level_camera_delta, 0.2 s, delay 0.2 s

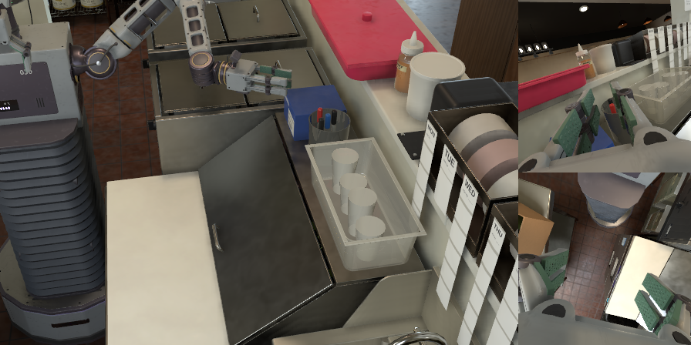R -640 822 1411, 0 100 0, 98 0 18, 112. L 60 910 1493, 95 -1 -33, -33 0 -95, 30. Camera 1298, 0 63 77, 100 0 0

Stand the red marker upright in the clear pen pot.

done
